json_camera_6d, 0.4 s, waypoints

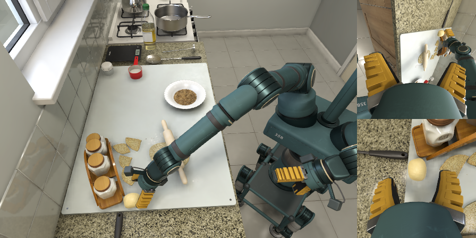R -140 253 799, -54 65 53, -27 -73 62, 70. L 312 192 677, -70 46 55, -71 -45 -54, 87. Camera 847, -1 -64 -76
{"right": {"position": [-0.140, 0.253, 0.799], "rotation": [-0.794, -0.195, -0.575, -0.271, -0.733, 0.624], "gripper": 0.070}, "left": {"position": [0.312, 0.192, 0.677], "rotation": [-0.005, 0.765, -0.644, -0.712, -0.455, -0.535], "gripper": 0.087}}

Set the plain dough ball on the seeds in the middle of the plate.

{"right": {"position": [-0.168, 0.287, 0.828], "rotation": [-0.794, -0.199, -0.575, -0.271, -0.730, 0.627], "gripper": 0.068}, "left": {"position": [0.312, 0.192, 0.676], "rotation": [-0.005, 0.765, -0.644, -0.712, -0.455, -0.535], "gripper": 0.087}}
